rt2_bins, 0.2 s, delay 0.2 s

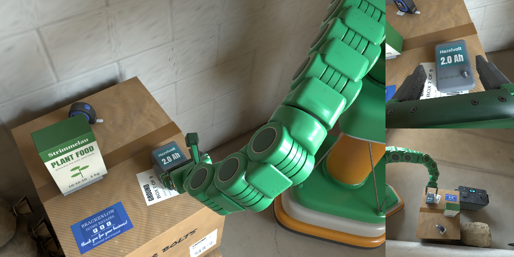R 593 482 853, 56 -56 -61, -71 -70 -1, 92. Camera 433 938 1608, 15 -60 -79, -97 -25 0

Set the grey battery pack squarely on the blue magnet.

0 129 127 128 128 128 128 7
